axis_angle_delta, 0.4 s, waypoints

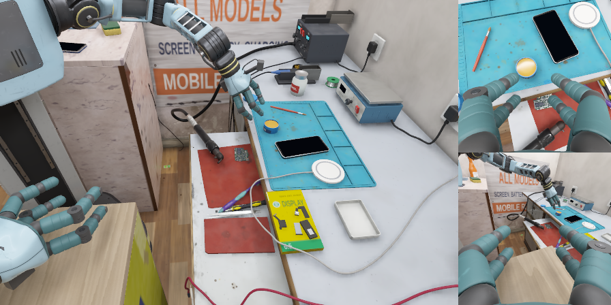R 493 -56 286, -30 93 -21, 93 33 13, 66, tips 19 -41 131, 19 42 131, -19 41 131, -19 -41 131. L 476 488 169, 51 28 -82, 49 -87 1, 43, tips 19 30 131, 19 -29 131, -19 -29 131, -19 29 130. Camera 835 -124 637, -43 59 -68, 78 62 4

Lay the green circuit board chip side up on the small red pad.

right position: 0.0 -0.1 0.0; gripper: 6.6; thumb: 0.0 0.0 0.0; index: 0.0 0.0 0.0; middle: 0.0 0.0 0.0; ring: 0.0 0.0 0.0
left position: -4.2 -3.7 0.1; rotation: 0.12 -0.04 -0.99 3.9; gripper: 5.0; thumb: 0.0 0.3 0.0; index: 0.0 -0.4 0.0; middle: 0.0 -0.4 0.0; ring: 0.0 0.4 0.0
